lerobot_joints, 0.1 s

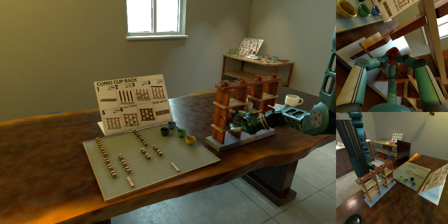R joints 51 -9 86 59 -67 -11, 438 -196 135, 88 -35 -33, -17 -87 47, 18, tips 0 -18 151, 15 9 151, -14 8 151. Torso joints 826. Base. Camera 56 771 605, 58 -71 -39, -77 -64 2
{"j1.pos": 50.9, "j2.pos": -9.0, "j3.pos": 85.8, "j4.pos": 58.6, "j5.pos": -67.3, "j6.pos": -11.5, "grip.pos": 12, "thumb_x.pos": 0.0, "thumb_y.pos": -17.5, "thumb_z.pos": 151.2, "index_x.pos": 14.8, "index_y.pos": 8.6, "index_z.pos": 151.3, "middle_x.pos": -14.4, "middle_y.pos": 8.3, "middle_z.pos": 151.2, "t1.pos": 826.1, "forward.pos": 0.0, "left.pos": 0.0, "turn_left.pos": 0.0}

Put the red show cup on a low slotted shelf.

{"j1.pos": 50.9, "j2.pos": -9.0, "j3.pos": 85.8, "j4.pos": 58.6, "j5.pos": -67.3, "j6.pos": -11.4, "grip.pos": 16, "thumb_x.pos": 0.0, "thumb_y.pos": -20.0, "thumb_z.pos": 152.2, "index_x.pos": 17.1, "index_y.pos": 10.0, "index_z.pos": 152.2, "middle_x.pos": -17.4, "middle_y.pos": 9.9, "middle_z.pos": 152.1, "t1.pos": 826.1, "forward.pos": -0.1, "left.pos": 0.0, "turn_left.pos": 0.0}
